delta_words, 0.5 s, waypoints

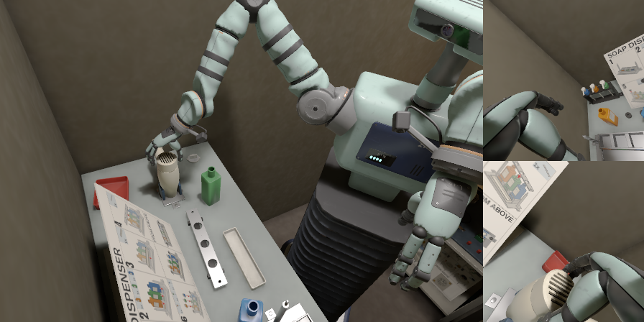R -168 606 614, 0 100 -1, -97 0 -26, 65, tips 13 0 105, 18 78 106, 3 78 105. L 247 328 195, 0 100 0, 43 0 90, 81, tips 13 10 103, 18 -89 104, 3 -89 105. Base. Camera 767, 6 69 72, 100 -9 0

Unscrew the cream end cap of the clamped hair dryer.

R near 1 cw 56 close 1t500500500i500501500m500500500 L near 1 tipaway 0 B500500501
